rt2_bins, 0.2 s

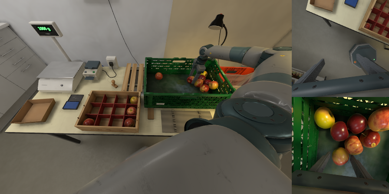R 476 -703 69, 0 0 -100, -87 50 0, 80. L 353 451 349, 0 0 -100, 0 -100 0, 128. Base. Head -29 55. Camera 117 -36 683, 51 -28 -82, -48 -88 0

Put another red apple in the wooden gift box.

0 128 128 127 128 128 128 96 128 128 128 128 128 128 0 128 128 128 128 128
